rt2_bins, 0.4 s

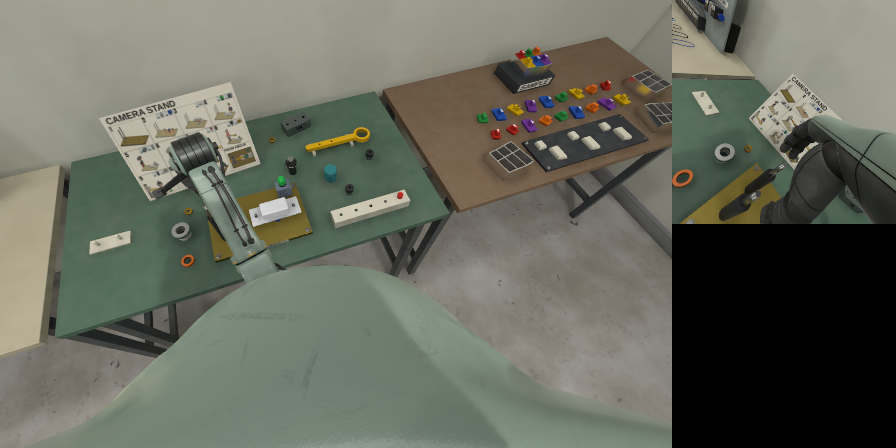R 614 340 253, 0 1 -100, 80 60 1, 83, tips 19 5 149, 31 107 150, 8 107 150, -13 48 79. Base. Camera 94 -4 942, 49 -3 -87, -6 -100 0

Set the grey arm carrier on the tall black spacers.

0 128 128 128 128 128 128 71 128 128 128 128 128 128 128 128 128 128 128 128 168 127 121
